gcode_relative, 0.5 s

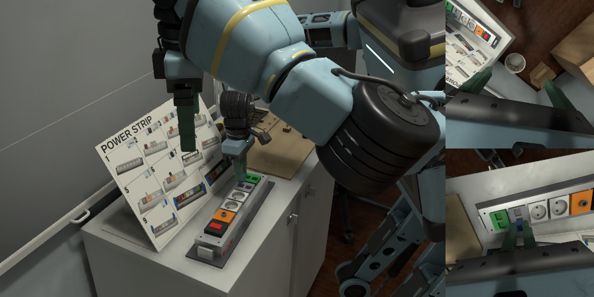R 416 -133 95, -6 3 -100, 44 90 0, 14. L 509 263 459, 0 0 -100, 0 100 0, 110. Base. Camera 457 838 753, 1 -86 -51, -100 1 -2

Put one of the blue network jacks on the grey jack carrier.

T1 G91 G1 X0.3 Y0.2 Z-16.6 A0.0 B0.0 C0.0 S0.2
